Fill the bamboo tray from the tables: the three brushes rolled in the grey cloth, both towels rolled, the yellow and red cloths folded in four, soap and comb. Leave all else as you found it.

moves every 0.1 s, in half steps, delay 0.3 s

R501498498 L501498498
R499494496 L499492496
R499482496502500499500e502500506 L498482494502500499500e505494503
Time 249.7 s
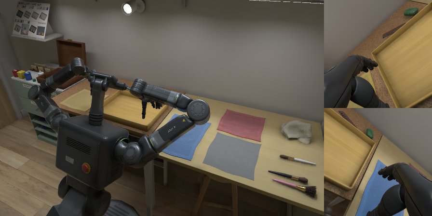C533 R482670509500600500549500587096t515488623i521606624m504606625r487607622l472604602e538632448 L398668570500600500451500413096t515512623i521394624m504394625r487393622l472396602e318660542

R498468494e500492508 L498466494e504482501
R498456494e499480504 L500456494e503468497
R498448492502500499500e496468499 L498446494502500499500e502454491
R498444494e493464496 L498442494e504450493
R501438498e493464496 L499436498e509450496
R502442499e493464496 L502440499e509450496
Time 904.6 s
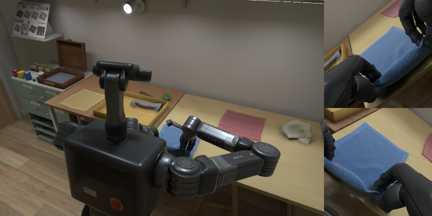C533 R524699463478596486526520594003t515534625i521553625m504552626r487547622l473549610e589647395 L489700476515599500442509419004t515465625i521444626m504447626r488453622l472450609e394683474

L505494511474500513500
R498496499 L505492511476500510500
L502494508483500506500
hold
hold
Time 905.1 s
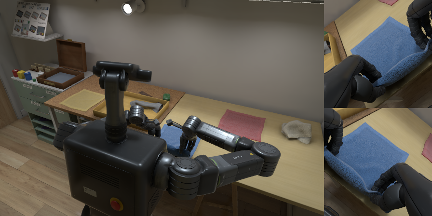C533 R524699463478596486526520594003t515534625i521553625m504552626r487547622l473549610e589647395 L490699478505597478443485420004t515465625i521444626m504447626r488453622l472450609e401680478

R499498498
hold
R502500501494500502500 L501500502495500503500e503492505
R504504509485500506500 L504504509486500508500
R506504515478500510500 L508504514480500509500
R506506517476500512500 L508506516476500510500
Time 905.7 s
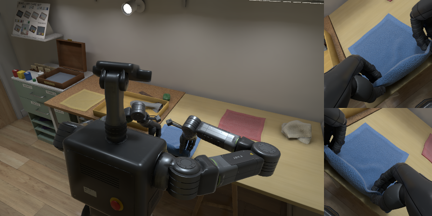C533 R524699463478596486526520594003t515534625i521553625m504552626r487547622l473549610e589647395 L490698479503596473443479421004t515465625i521444626m504447626r488453622l472450609e402679478

R508506514476500512500 L508506516476500510500
R508506514476500510500 L508506516476500510500
R508508514476500510500 L508506516476500510500
R508508514478500510500 L506510515478500510500
R506512515480500509500 L505512513480500509500
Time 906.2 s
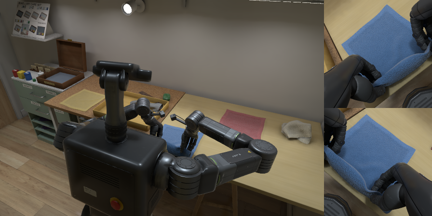C533 R525700466469590468523540589003t515534625i521553625m504552626r487547622l473549610e586647399 L492700482494590456446460426004t515465625i521444626m504447626r488453622l472450609e409676481

R505512513480500509500 L507512513480500509500
R505512513478500510500e482502527 L508512514480500509500
R507512513478500510500 L505512513480500509500e527488508
R507510513483500506500 L505510511482500509500e519482511
R504510507489500505500 L504508509487500505500e513480511
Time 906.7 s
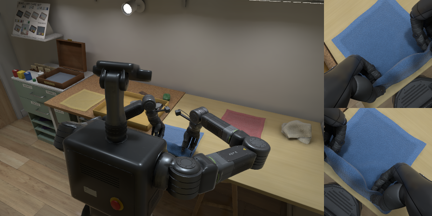C533 R527703469461579452519558579003t515534625i521553625m504552626r487547622l473549610e583649406 L494703485487578439450442436004t515465625i521444626m504447626r488453622l472450609e416675481

R503508505492500502500 L503508505493500504500e508486508
R501508504494500502500 L501506504494500502500
R501508504494500502500 L501508504494500502500
R503506503495500503500 L502506506494500502500
R503504503495500503500 L503504503497500503500
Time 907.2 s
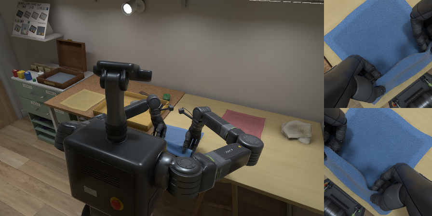C533 R528705471457570443515568572003t515534625i521553625m504552626r487547622l473549610e580650409 L495705487482570431454432443004t515465625i521444626m504447626r488453622l472450609e418672483

R501502502
hold
hold
hold
hold
